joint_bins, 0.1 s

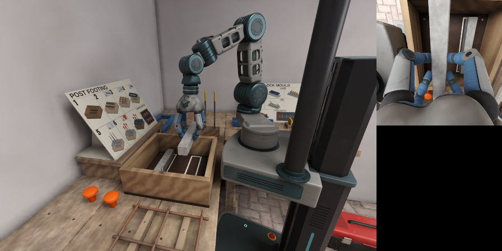R joints 63 -117 2 121 -9 52 90, 300 138 185, -3 13 -99, 88 -47 -9, 46, tips 0 -33 156, 33 0 157, 0 33 157, -33 0 157. Torso joints 595. Base. Camera 3 673 470, 46 -81 -37, -87 -48 -3

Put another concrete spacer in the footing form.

127 127 132 130 129 122 129 50 128 128 128 128 128 128 128 128 128 128 128 128 128 128 128 128
